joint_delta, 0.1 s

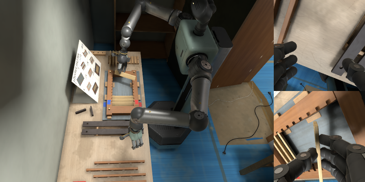R joints 95 37 -108 109 -53 -1 -84, 523 -64 128, 12 35 -93, -40 -84 -37, 0, tips 0 -11 144, 23 7 147, 0 7 146, -23 7 147. L joints 106 76 -115 97 -80 3 -138, 454 505 136, 0 -1 -100, 36 -93 1, 72, tips 0 46 145, 23 -44 147, 0 -44 146, -23 -44 147. Torso joints 767. Base. Camera 565 969 1289, -11 -58 -81, -99 7 9

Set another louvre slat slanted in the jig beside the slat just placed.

R465441496414567558367500t500528484i500484493m500486493r500484493 L498500499499503500500499t500500500i500499500m500500500r500499500 T502 B500500500
